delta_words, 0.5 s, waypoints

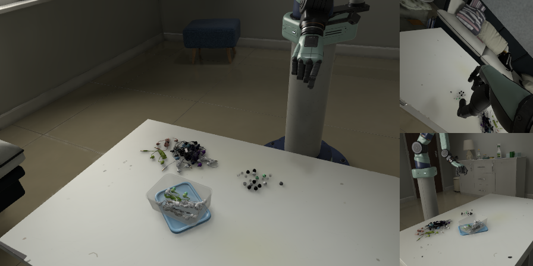R 276 397 787, -4 99 -11, -35 -11 -93, 31, tips 16 15 110, 16 77 109, 6 44 74, -10 40 66, -22 39 60. Camera 684, -5 55 83, 100 10 0

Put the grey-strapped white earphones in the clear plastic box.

R left 115 down 66 away 22 tipaway 10 cw 7 tipleft 15 close 14t500512494i501490496m500500497r500500497l501500498
